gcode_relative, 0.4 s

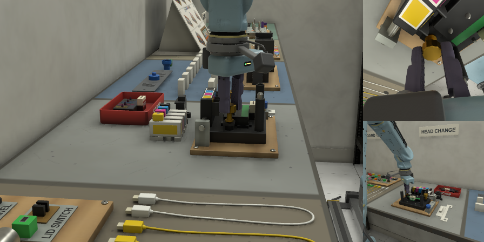R 451 93 926, 0 0 -100, -61 -80 0, 20. Base. Camera 406 961 1141, 13 -95 -27, -99 -14 -1

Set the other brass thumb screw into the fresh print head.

G91 G1 X5.0 Y-6.7 Z0.0 A0.1 B-0.1 C-47.9 S0.3
